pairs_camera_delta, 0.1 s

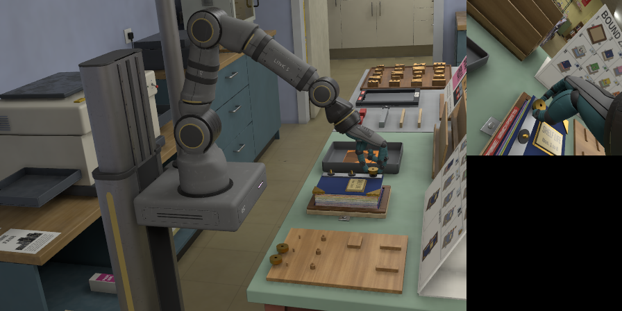R 328 31 1336, 10 93 35, 90 7 -43, 9, tips 13 25 104, 13 56 105, 6 38 53. Base. Camera 588, -10 -94 -34

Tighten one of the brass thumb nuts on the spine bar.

position x=+1 y=-1 z=+0 rotation rx=+1.2 ry=+20.2 rz=+7.3 grip=-9 thumb thumb_x=+1 thumb_y=+11 thumb_z=-3 index index_x=+2 index_y=-13 index_z=-4 middle middle_x=+0 middle_y=+0 middle_z=+0 | base forward=+0 left=+0 turn_left=+0.0
